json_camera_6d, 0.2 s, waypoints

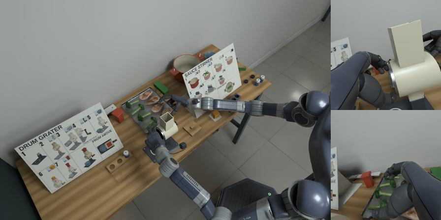R -6 -7 1286, -80 58 19, -53 -81 24, 80, tips 15 -1 124, 23 94 125, 6 94 125, -10 40 66, -21 39 59. L -39 132 1176, 2 -5 100, 61 79 3, 52, tips 15 -13 124, 24 -80 125, 6 -80 125, -10 -40 66, -22 -39 59. Base. Camera 1173, -1 -59 -81
{"right": {"position": [-0.006, -0.007, 1.286], "rotation": [-0.290, -0.094, -0.952, -0.532, -0.811, 0.242], "gripper": 0.080, "thumb": [0.015, -0.001, 0.124], "index": [0.023, 0.094, 0.125], "middle": [0.006, 0.094, 0.125], "ring": [-0.010, 0.040, 0.066], "little": [-0.021, 0.039, 0.059]}, "left": {"position": [-0.039, 0.132, 1.176], "rotation": [0.792, -0.609, -0.045, 0.610, 0.792, 0.029], "gripper": 0.052, "thumb": [0.015, -0.013, 0.124], "index": [0.024, -0.080, 0.125], "middle": [0.006, -0.080, 0.125], "ring": [-0.010, -0.040, 0.066], "little": [-0.022, -0.039, 0.059]}, "base": [0.000, 0.000, 0.000]}

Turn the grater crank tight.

{"right": {"position": [0.007, 0.032, 1.309], "rotation": [-0.301, -0.102, -0.948, -0.536, -0.804, 0.257], "gripper": 0.080, "thumb": [0.015, -0.001, 0.124], "index": [0.023, 0.094, 0.125], "middle": [0.006, 0.094, 0.125], "ring": [-0.010, 0.040, 0.065], "little": [-0.021, 0.039, 0.059]}, "left": {"position": [-0.036, 0.130, 1.179], "rotation": [0.793, -0.607, -0.051, 0.609, 0.793, 0.035], "gripper": 0.051, "thumb": [0.016, -0.013, 0.124], "index": [0.025, -0.081, 0.125], "middle": [0.006, -0.080, 0.125], "ring": [-0.010, -0.040, 0.065], "little": [-0.021, -0.039, 0.060]}, "base": [0.000, 0.000, 0.000]}
